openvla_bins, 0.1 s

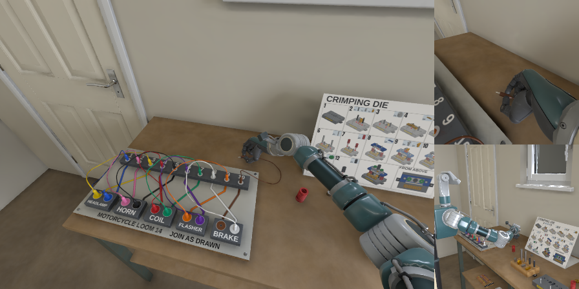R 107 54 754, -53 67 53, -16 -69 71, 0, tips 18 35 106, 19 55 108, 6 44 65, -10 41 58, -21 40 53. Base. Camera 1431, 0 -72 -69

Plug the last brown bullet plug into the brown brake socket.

128 127 127 128 128 128 1 128 128 128 128 128 128 128 129 128 128 128 128 128 129 127 128 128 128
